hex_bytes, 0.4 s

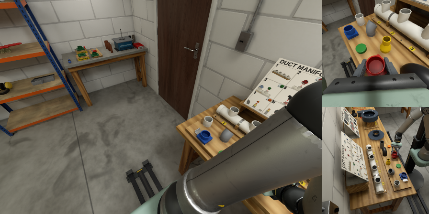R 392 571 220, -4 66 75, 100 0 5, 51. Base. Camera 646, 0 68 73, 100 0 0

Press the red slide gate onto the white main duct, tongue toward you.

C448AB85478B7F486AA0C800800800
